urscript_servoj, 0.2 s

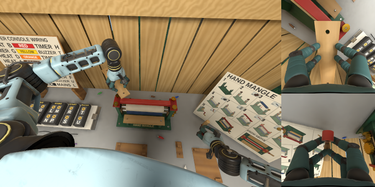R joints 23 82 -87 129 -25 -50 17, 361 -299 930, 72 0 -70, 0 100 0, 9, tips 19 -13 129, 19 12 129, -19 2 128, -19 -7 127. L joints 66 54 -71 109 77 -97 12, 440 223 1074, -4 3 -100, -75 66 5, 35, tips 19 24 129, 19 -27 130, -19 -27 130, -19 24 129. Torso joints 859. Base. Camera 120 17 1548, 53 13 -84, 24 -97 0
servoj([0.4066, 1.4234, -1.5134, 2.2504, -0.4434, -0.8774, 0.2894]) # right
rq_move(235) # right
set_thumb([0.019, -0.013, 0.129]) # right
set_index([0.019, 0.012, 0.129]) # right
set_middle([-0.019, 0.002, 0.128]) # right
set_ring([-0.019, -0.007, 0.127]) # right
servoj([1.1487, 0.9362, -1.2389, 1.9059, 1.3457, -1.6871, 0.2029]) # left
rq_move(174) # left
set_thumb([0.019, 0.024, 0.129]) # left
set_index([0.019, -0.027, 0.130]) # left
set_middle([-0.019, -0.027, 0.130]) # left
set_ring([-0.019, 0.024, 0.129]) # left
set_torso([0.859])
set_base([0.000, 0.000, 0.0000])

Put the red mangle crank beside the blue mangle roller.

servoj([0.4063, 1.4246, -1.5135, 2.2506, -0.4451, -0.8760, 0.2909]) # right
rq_move(255) # right
set_thumb([0.018, 0.017, 0.111]) # right
set_index([0.020, -0.029, 0.094]) # right
set_middle([-0.019, -0.035, 0.091]) # right
set_ring([-0.019, 0.029, 0.096]) # right
servoj([1.1831, 0.6535, -1.2523, 1.6794, 1.3050, -1.7302, 0.5125]) # left
rq_move(209) # left
set_thumb([0.019, 0.000, 0.118]) # left
set_index([0.019, 0.015, 0.108]) # left
set_middle([-0.019, 0.015, 0.108]) # left
set_ring([-0.019, -0.016, 0.107]) # left
